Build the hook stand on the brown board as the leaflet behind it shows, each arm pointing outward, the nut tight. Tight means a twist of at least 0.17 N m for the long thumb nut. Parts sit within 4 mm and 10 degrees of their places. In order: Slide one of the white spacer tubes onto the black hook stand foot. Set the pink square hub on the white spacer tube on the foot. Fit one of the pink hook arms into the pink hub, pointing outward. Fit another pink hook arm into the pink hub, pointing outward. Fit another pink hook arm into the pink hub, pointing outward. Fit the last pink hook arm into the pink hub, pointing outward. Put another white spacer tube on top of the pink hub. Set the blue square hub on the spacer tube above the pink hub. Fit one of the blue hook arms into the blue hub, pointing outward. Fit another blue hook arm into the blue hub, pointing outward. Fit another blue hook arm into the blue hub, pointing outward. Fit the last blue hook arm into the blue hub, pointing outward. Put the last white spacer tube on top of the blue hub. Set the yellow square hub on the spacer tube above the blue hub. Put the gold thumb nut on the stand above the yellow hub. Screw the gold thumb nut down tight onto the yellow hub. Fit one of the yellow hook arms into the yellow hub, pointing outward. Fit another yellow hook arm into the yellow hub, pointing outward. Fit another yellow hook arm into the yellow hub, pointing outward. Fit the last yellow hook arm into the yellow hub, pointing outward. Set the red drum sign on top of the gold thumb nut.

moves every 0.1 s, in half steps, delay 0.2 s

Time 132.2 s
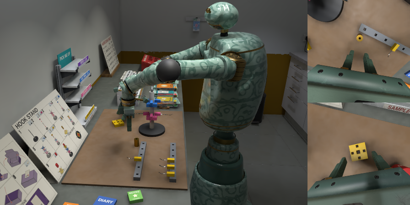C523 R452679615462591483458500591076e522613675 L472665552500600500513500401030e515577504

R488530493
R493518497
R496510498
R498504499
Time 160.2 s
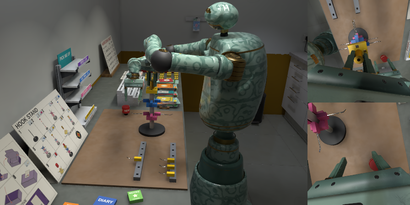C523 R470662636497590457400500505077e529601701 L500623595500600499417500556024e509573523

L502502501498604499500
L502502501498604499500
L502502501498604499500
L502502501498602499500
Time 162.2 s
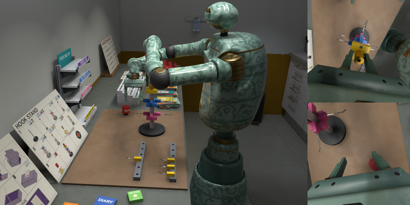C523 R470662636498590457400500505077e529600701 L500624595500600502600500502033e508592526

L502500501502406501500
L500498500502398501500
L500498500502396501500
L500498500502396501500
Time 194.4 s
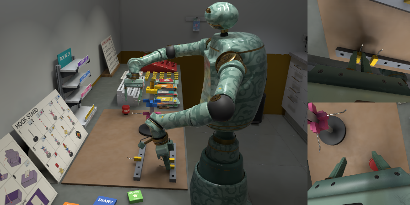C523 R470662636498590458400500505077e529600701 L518684501526597500506499600013e559599466

L502486501
L500478500
L499468502
L498458504500498500500
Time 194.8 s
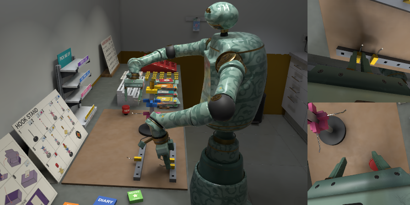C523 R470662636498590458400500505077e529600701 L518683500526597500506499600013e559598465

L494450515500492500500
L484444533500482500500
L473438556500468500500
L461432575500456500500
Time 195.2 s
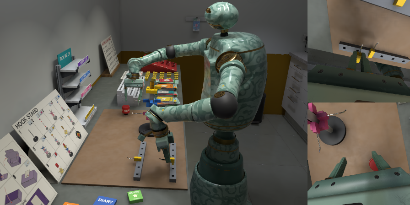C523 R470662635498590458400500505077e529600701 L517674502526597500504499600013e560595464

L452428584500448500500e445490523
L448424589500442500500
L449420592502440501500
L451420592502444501500
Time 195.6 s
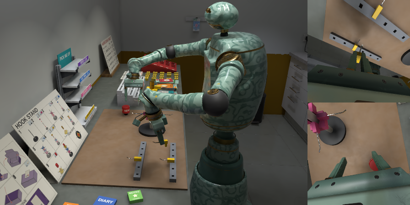C523 R470662636498591458400500505077e529600701 L509660517525597507474499596013e552594468

L450422594502446501500
L454422596500446500500
L457426599500444500500
L460430602501444503500
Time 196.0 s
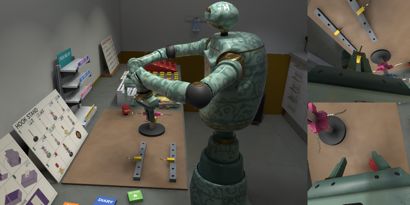C523 R470662635498591458400500505077e529600701 L498642537519597517436499577013e538590475

L464436608501444503500
L469444613502444501500
L477456609502448501500e455454566
L485468600502454501500e463462563
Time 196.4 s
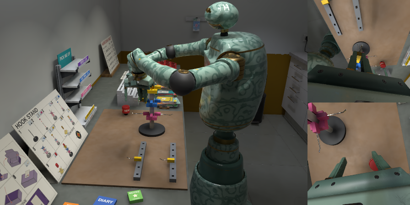C523 R470662635498591458400500505077e529600701 L489627559511597523410500544013e525582488

L491480579502466501500
L498490553502478501500
L499496528
L500498511502496501500
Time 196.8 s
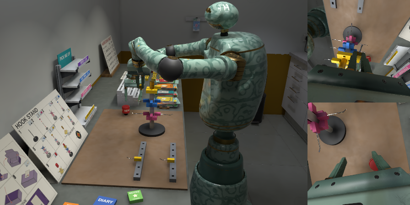C523 R470662636498590457400500505077e529600701 L485619581504597525401501512013e516574502

hold
L501500498
hold
hold
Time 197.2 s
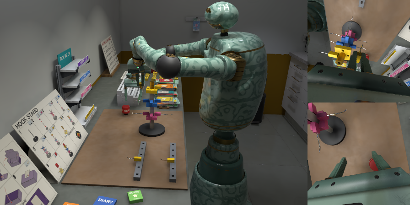C523 R470662636498590458400500505077e529600701 L485619585502597526400500507013e515573505

hold
L503500499
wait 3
L511498500
L523498501
L538500503
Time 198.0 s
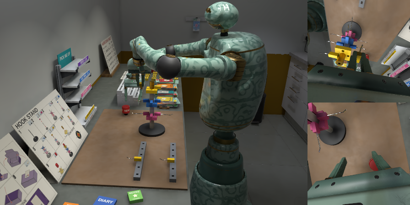C523 R470662636498590458400500505077e529600701 L485619584502597526400500507013e515573504

L550500505501500498500
L550500505
L543502505501502498500
L529506503
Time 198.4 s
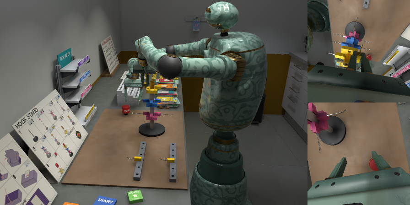C523 R470662636498590457400500505077e529600701 L493619585502597526400500507013e516572502

L514510502501500498500
L504512500
L501512498
L500508500
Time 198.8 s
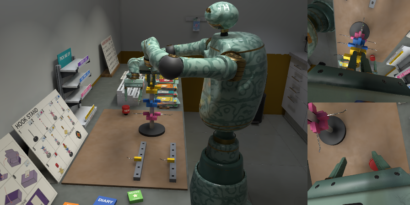C523 R470662636498590457400500505077e529600701 L499620586503596527400501507013e517573501

L502504501
L502502501
hold
hold
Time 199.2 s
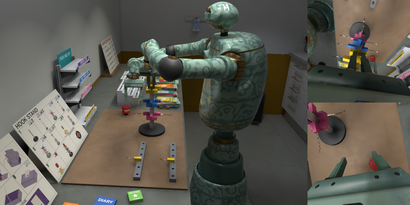C523 R470662636498590458400500505077e529600701 L499623586503596526400501507013e517574501

L502502501
L502504501
L502508501
L502512501
L502510501
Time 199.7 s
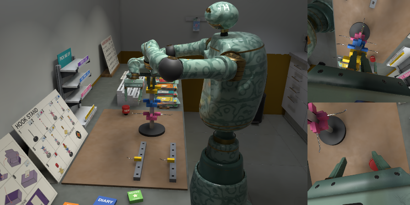C523 R470662636498590458400500505077e529600701 L499623586503596527400501507013e517574501

L502506501
hold
hold
hold
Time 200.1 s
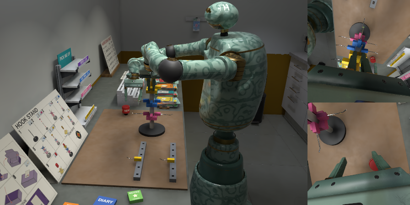C523 R470662636498590458400500505077e529600701 L499625586503596527400501507013e517576501

L502500501500500500517
hold
hold
hold
L501496498
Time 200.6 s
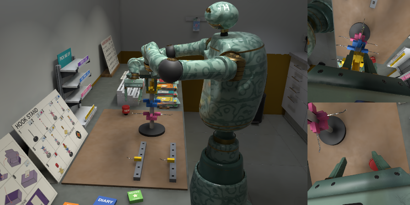C523 R470662636498590458400500505077e529600701 L499626586503596526400501507030e517576501

L499490497
L500480496
L501470492
L501464481498494499500
L506462466496482500500
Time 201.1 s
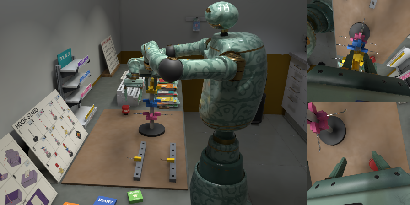C523 R470662636498590457400500505077e529600701 L499623585503596527400501507030e517574500

L510472446489466500500
L515490426486452498500
L520514411482440497500
L522538399481432494500
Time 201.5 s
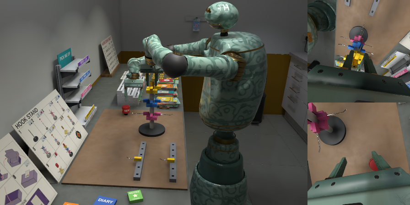C523 R470662636498590457400500505077e529600701 L500616578499597523400501493030e521568495

L525558393480432490500
L526570396481436488500
L525580402484440487500
L525588409486446486500
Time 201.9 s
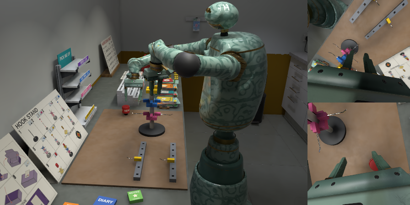C523 R470662636498590457400500505077e529600701 L504624557496600508415501448030e531566484

L525590413486448486500
L525592417488450487500
L524594421491452485500
L525594424492452484500
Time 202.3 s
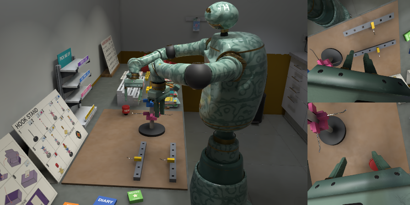C523 R470662636498590457400500505077e529600701 L509642536506600497445501417030e540574474

L525588430493456484500
L522576442496464488500
L516558457498472490500
L511540472499482493500
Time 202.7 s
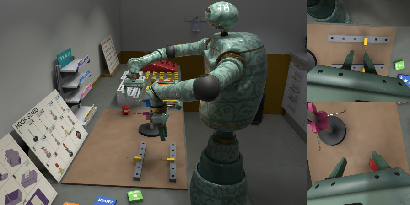C523 R470662636497590458400500505077e529600701 L514663520520598496478500403030e547583469

L506522485499490497500
hold
hold
hold
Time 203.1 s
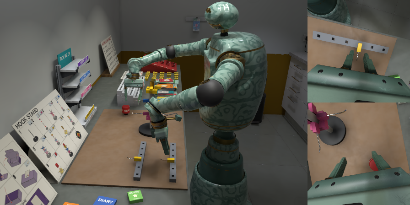C523 R470662636498590458400500505077e529600701 L516673513526597498493500400030e549586468

hold
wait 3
L502508501
L506518500501500498500
L511530500
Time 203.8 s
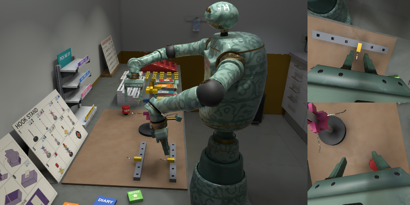C523 R470662636498590458400500505077e529600701 L516673513525597498493500400030e549586468

L511538500502500501500
L511538500502500501500
L509532499
L507520499e494504504
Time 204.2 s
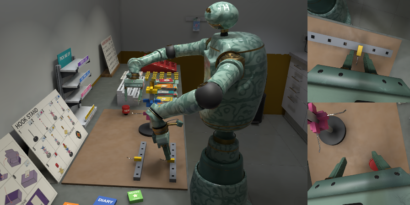C523 R470662636498590458400500505077e529600701 L518680513526597499493501400030e548589469

L504510500e495498502
L502504501
hold
hold
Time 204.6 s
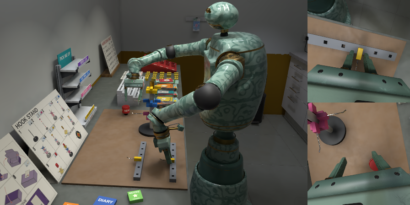C523 R470662636498590458400500505077e529600701 L520684513526597499493501400030e547590470

hold
L500498500500500500470
hold
L501500498
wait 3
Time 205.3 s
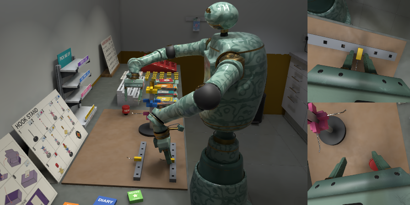C523 R470662636498590458400500505077e529600701 L520684513526597499493501400029e547590470

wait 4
L500496500
L500492500
L501488503
L502480501
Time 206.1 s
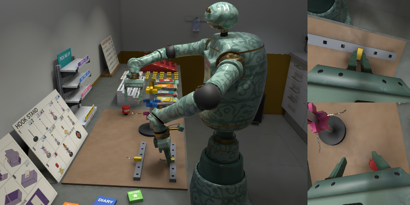C523 R470662636498590458400500505077e529600701 L520684513526597499493501400013e547590470

L500470500
L499460502
L495452511
L487444527500500500500
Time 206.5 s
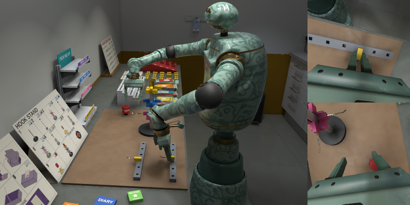C523 R470662636498590457400500505077e529600701 L519680513526597499493501400013e549588469

L475436544499500502500
L464432561501500503500
L454430574500500504500
L447428582
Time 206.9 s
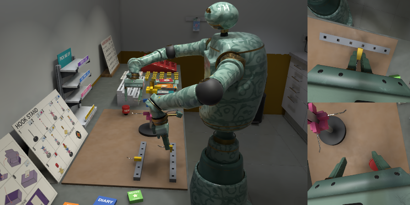C523 R470662635498591458400500505077e529600701 L516668518525597499493501400013e547584469

L443426585501500503500
L443426585500500504500e438452561
L442428584e442450567
L442428584501500503500
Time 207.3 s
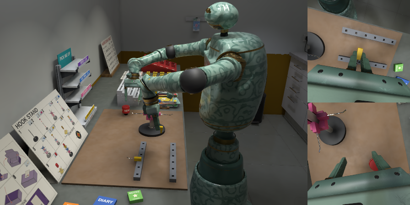C523 R470662636498591458400500505077e529600701 L505652535523597499493501400013e534577479

L442430584501500503500
L442430584
L444432587
L448436593
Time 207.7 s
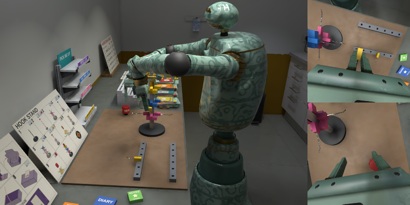C523 R470662636498591458400500505077e529600701 L492636554521598499493500400013e521567496

L458444597500500500500
L471456603499500497500
L487470601500500496500
L502486590500500496500e488510582
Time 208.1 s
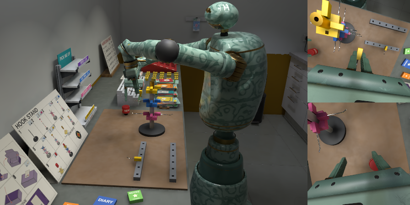C523 R470662636498591458400500505077e529600701 L481623574522598499493500400013e513560517

L511498567e489518558
L512504544501500498500e493520534
L510504524e497514514
L505502509
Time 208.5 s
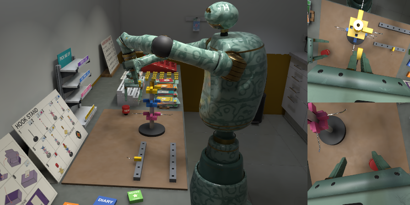C523 R470662636498590458400500505077e529600701 L481619594525597498493500400013e510560536

hold
hold
L503500499
L505500498
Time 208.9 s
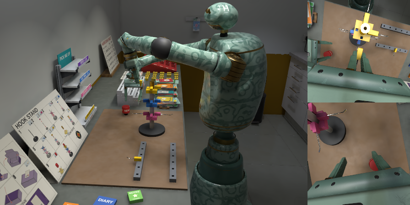C523 R470662636498590457400500505077e529601701 L482619597525597498493500400013e510562538

L512500498501500498500
L524500499
L538502498501500498500
L538502496
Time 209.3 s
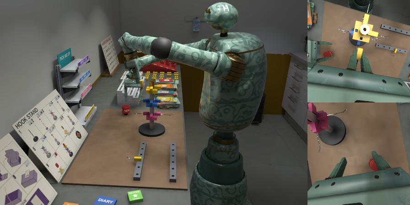C523 R470662636498590457400500505077e529601701 L483619597526597498493500400013e510562537

L532504496501500498500
L520506498
L509510499
L502510501
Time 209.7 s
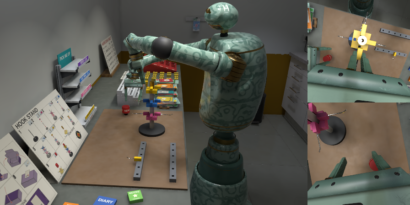C523 R470662636498590457400500505077e529601701 L490620596527596499493501400013e510561533

L500510500
L500508500
L503506499
hold
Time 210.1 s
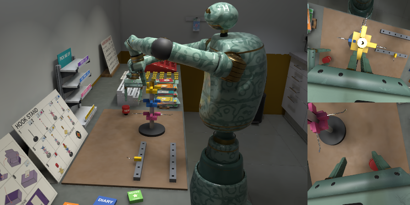C523 R470662636498590457400500505077e529601701 L491622596527596499493501400013e510562532

L502500501
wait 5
L503500499
hold
hold
L503502499
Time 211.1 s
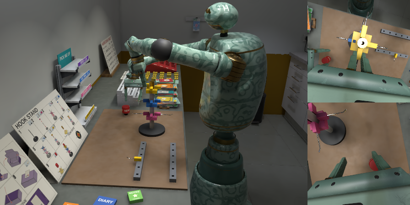C523 R470662636498590457400500505077e529601701 L491623596527596499493501400013e510562532

L503504499
L503508499
L503510499
L503510499
L503508499
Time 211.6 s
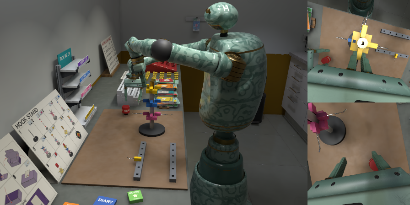C523 R470662636498590457400500505077e529601701 L491625596527596499493501400013e510563532

hold
hold
L503500499500500500517
hold
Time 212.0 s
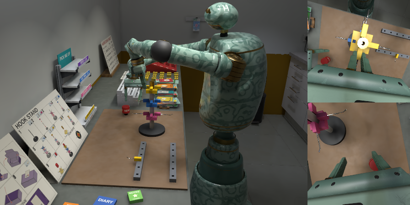C523 R470662636498590457400500505077e529601701 L491626596527596499493501400013e509564532

hold
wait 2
L499492502
L497484501
L494474500
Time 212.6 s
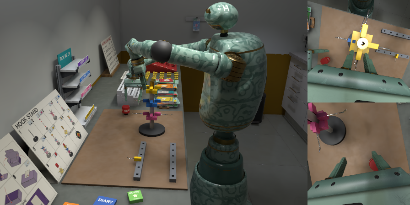C523 R470662636498590457400500505077e529601701 L491626596527596499493501400030e509564532

L492466494
L487468479
L482478460501500503500
L478496433500500504500
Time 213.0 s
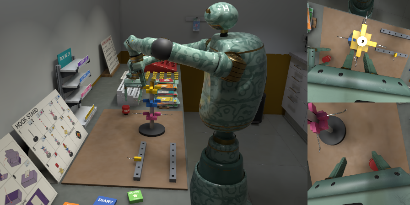C523 R470662636498590457400500505077e529601701 L490621596527596499493501400030e510561532

L475516409498500504500
L473538398498500504500
L475554392
L480564392499500502500
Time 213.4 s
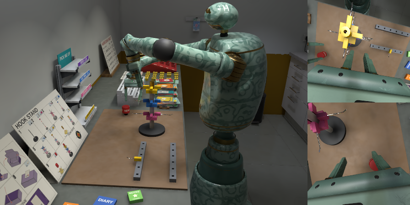C523 R470662636497590457400500505077e529601701 L485620582524597499493501400030e512561522

L483570395
L487576400498500499500
L491580401
L497582402498500499500
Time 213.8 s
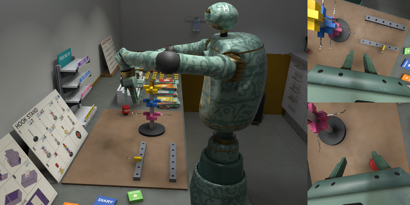C523 R470662636498590457400500505077e529601701 L479634559523597500493501400030e515571505

L501584403498500499500
L504586406499500497500
L505584409499500497500
L508576419
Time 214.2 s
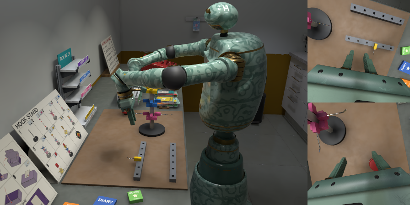C523 R470662636497590457400500505077e529601701 L478652537524597499493501400030e520582493

L509564432498500499500
L507544451
L504526469
L501512487500500500500
